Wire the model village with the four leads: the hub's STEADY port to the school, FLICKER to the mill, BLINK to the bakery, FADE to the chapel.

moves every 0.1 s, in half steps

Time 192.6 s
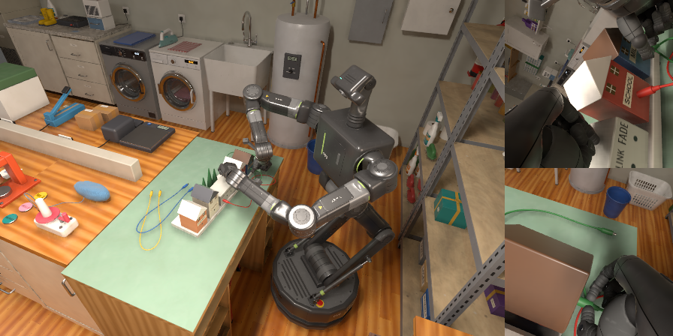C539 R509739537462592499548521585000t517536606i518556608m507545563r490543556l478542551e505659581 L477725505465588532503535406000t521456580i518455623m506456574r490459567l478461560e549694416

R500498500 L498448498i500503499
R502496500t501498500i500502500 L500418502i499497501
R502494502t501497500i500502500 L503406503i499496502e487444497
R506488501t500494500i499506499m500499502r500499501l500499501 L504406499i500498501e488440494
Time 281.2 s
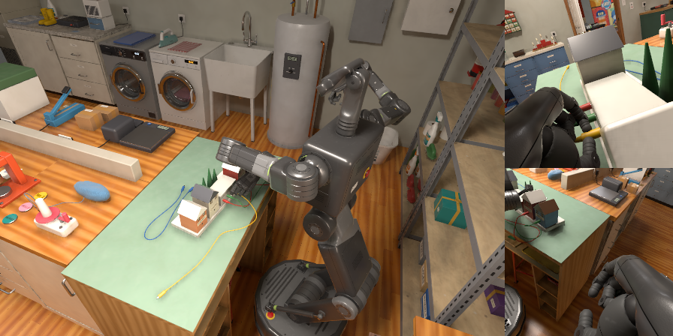C539 R617682607494591460401500515008t518530606i518564608m506543574r490540566l478539560e671662557 L485739495448585490541535584000t517463606i519444609m507455563r490457556l478458551e485662472

hold
Lt502489494i502512493
L498498500t500499500i501500500
L496498501495500503500t500501500i500499500e516498517
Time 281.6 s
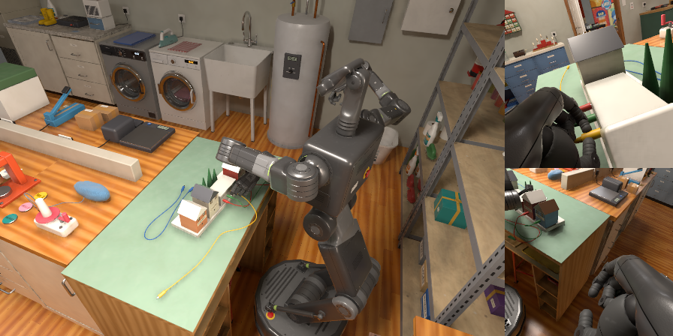C539 R617682607494591460401500515008t518530606i518564608m506543574r490540566l478539560e671662557 L485739495448585490541535584000t516464606i519443609m507455563r490457556l478458551e485662472

L498500500485500507500t500502500i500498500e535492535
L498498500484500510500t501502500i500498500e539492538
L498496502t501503500
L502492502t501506500i500493498m500501504r500501504l501502502
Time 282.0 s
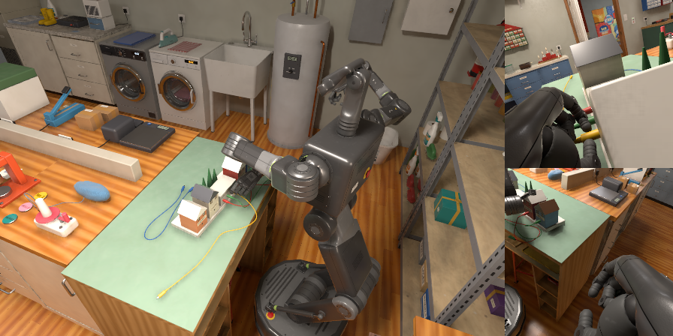C539 R618682607494591460401500515008t518530606i518564608m506543574r490540566l478539560e671662557 L484738495444581483539544581004t517467606i519440610m507455563r490457556l478458551e490661477

L508486500t501503500i499495498m500501506l500501503e509488510
L516478500498500500500i499497499m500500506r500502507l501502505e514478515
L527468500i499500500m500500506l500501504e516470517
L543458498500500500500m500500506r500500503e521460520
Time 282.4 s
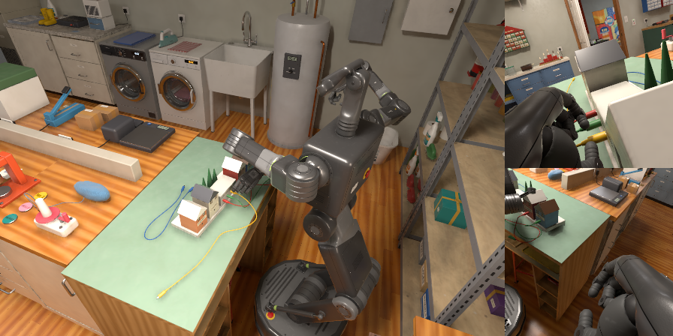C539 R617682606494592460401500515008t518530606i518564608m506543574r490540566l478539560e671662557 L488734495444581482539545581009t518470606i518436608m507456570r490460562l478460556e492657479

L554446496503500497500r500500502l500500502e521448520
L553432488511500493500r500500502e503438505
L538414479522500487500r500500502l501500502e465434471
L518398471534502480500r500500502e432426437
